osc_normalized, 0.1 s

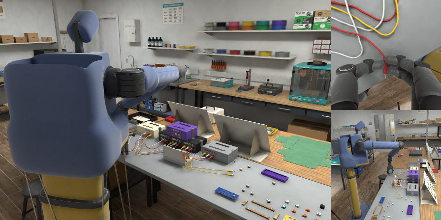R 567 7 20, 0 1 -100, -94 -35 0, 3, tips 0 -15 158, 15 6 160, -15 14 160. Base. Camera -1071 -642 890, 93 19 -30, 20 -98 -1

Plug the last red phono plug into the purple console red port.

[0.003, 0.001, 0.004, 0.000, 0.000, 0.000, 1.00, 0.000, 0.000, 0.000, 0.000, 0.000, 0.000, 0.000, 0.000, 0.000, 0.000, 0.000, 0.000]
